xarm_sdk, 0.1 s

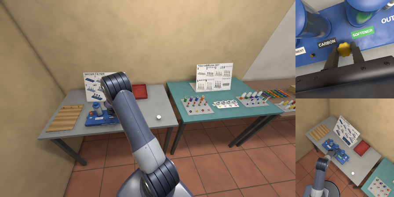R 616 -65 84, 29 -18 -94, -53 -85 0, 32. Base. Camera 7 101 790, 58 -47 -67, -63 -78 0
arm.set_servo_cartesian([616.1, -64.5, 83.6, 179.9, -20.0, -32.2])
arm.set_gripper_position(246)
base.move(0.0, 0.0, 0.0)

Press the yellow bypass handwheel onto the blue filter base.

arm.set_servo_cartesian([616.2, -64.9, 78.7, 179.9, -20.0, -32.2])
arm.set_gripper_position(0)
base.move(-0.2, 0.1, 0.0)
